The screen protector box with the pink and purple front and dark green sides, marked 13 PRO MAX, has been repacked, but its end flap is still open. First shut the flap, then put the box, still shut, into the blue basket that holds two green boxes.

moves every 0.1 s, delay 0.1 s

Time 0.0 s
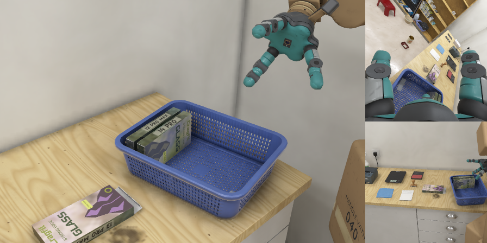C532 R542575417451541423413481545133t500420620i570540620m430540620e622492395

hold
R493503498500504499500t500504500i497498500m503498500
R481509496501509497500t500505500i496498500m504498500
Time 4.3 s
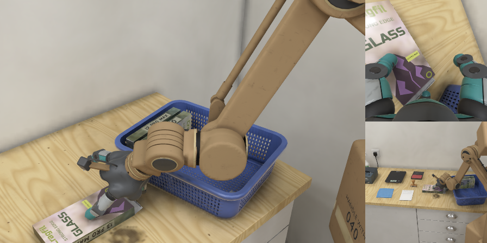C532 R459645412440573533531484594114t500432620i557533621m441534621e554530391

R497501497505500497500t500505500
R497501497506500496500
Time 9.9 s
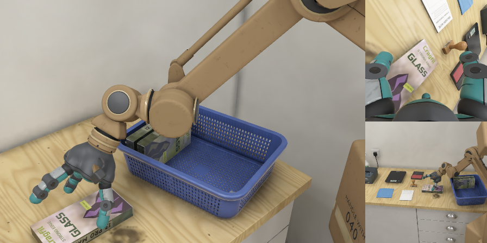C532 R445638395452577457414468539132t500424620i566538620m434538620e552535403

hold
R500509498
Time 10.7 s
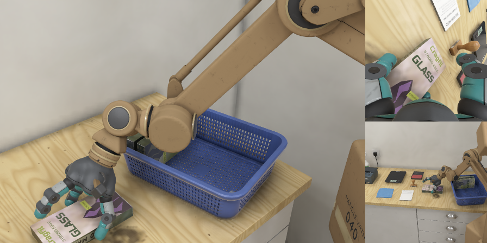C532 R444647394452577457414468539114t500433620i559534620m442534620e548541403

R500501500i491495499m506497500
Rt500501500i499500500m501500500
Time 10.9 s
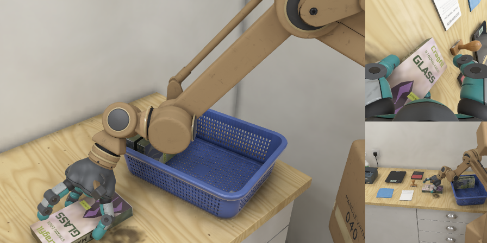C532 R444647394452577457414468539107t500436620i555532620m444532620e548541403

Rt500505501i497498501m507496501
Rt500510500i491495500m515492500
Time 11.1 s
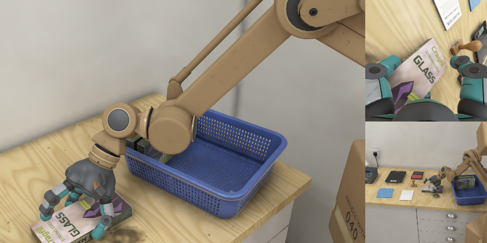C532 R444647394452577457414468539104t500437619i552530620m444532619e548541403

Rt500515500i485491499m520489499
hold
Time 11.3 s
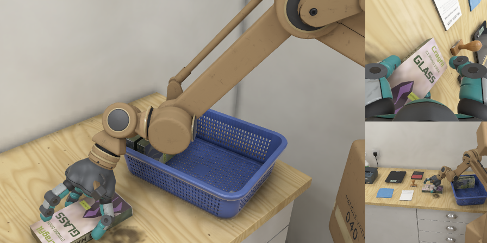C532 R444648394452577457414468539097t500438620i545526620m446531620e548541403

Rt500517499i489494498m521488498
R501498500
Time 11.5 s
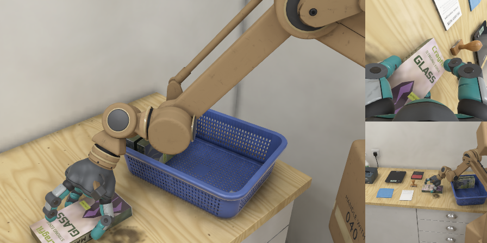C532 R444648394452577457414468539092t500439620i540523619m446531620e548541403

R501489500500499500500
R500477500500498500500
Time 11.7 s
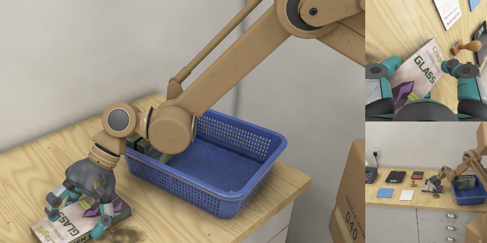C532 R444647394452577457414468539089t500440620i536521619m446531619e548541403

R500464500500494500500
R500456500500490501500
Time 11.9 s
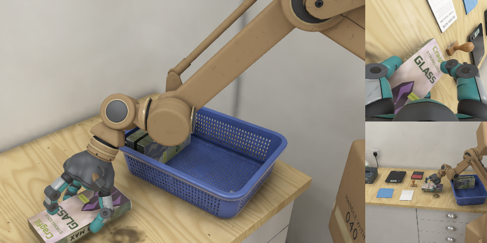C532 R444641394453577456413468537088t500440620i535520618m446531619e549538403

R501455500500489501500t500515499i501500500m520489498
R501459500500489500500
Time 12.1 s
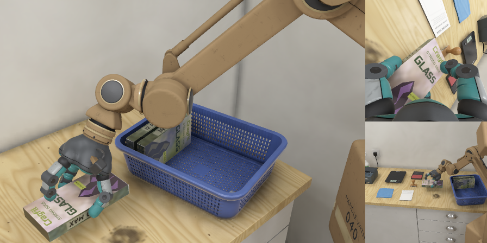C532 R444631394457577453410468530088t500440620i535520618m446531619e552534403

R500469500500492500500
R499481501500495500500
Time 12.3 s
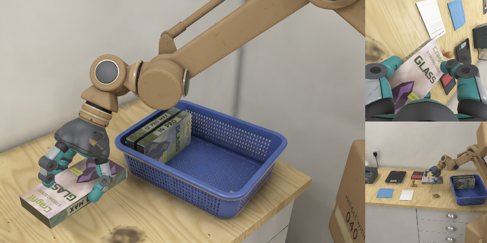C532 R445623394461577449408468523088t500440620i535520618m446531619e555530403

R500491501
hold
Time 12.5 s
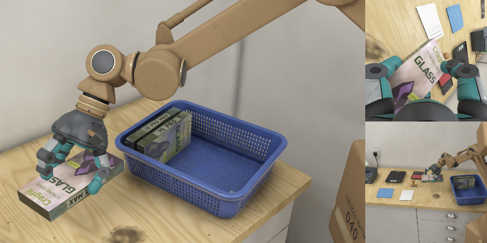C532 R444620394462577448407468520088t500440620i536521618m446531619e556529403

hold
R500499500
R502499501
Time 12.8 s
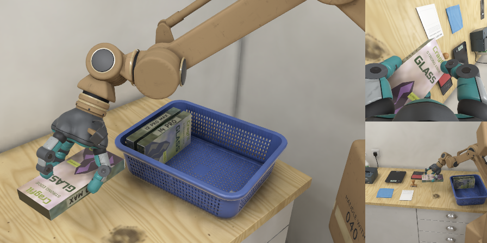C532 R444620394462577448407468520088t500440620i536521618m446531619e556528403

R510495506
R521491512
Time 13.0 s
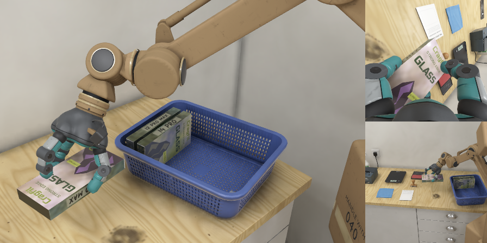C532 R445620394462577448407468520088t500440620i536521618m446531619e556528403

R533490518t500514499i501501500m520490498
R541490523m520490498
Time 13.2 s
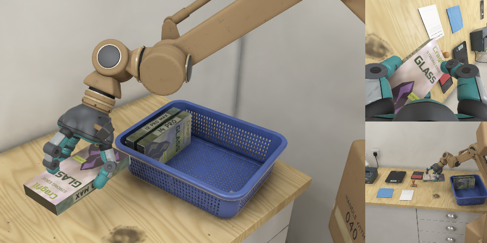C532 R449618397462577448407468520088t500440620i536521618m446531619e559525404

R544494526m520490498
R545497526m520490498
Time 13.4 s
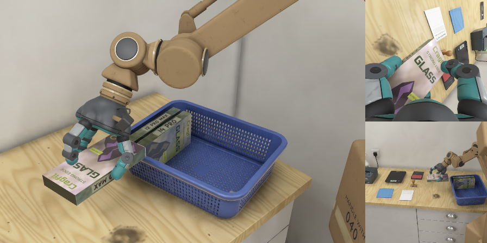C532 R457616402462577448408468520089t500440620i536521618m446531619e564520406

R545499526i499500500m521490498
R545500526t500515499m521490498
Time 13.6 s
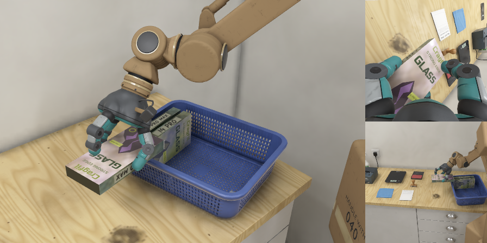C532 R467615407462577448408468520089t500440620i537521618m446531619e569516408

R546500526m521490498
R545500526m521490498
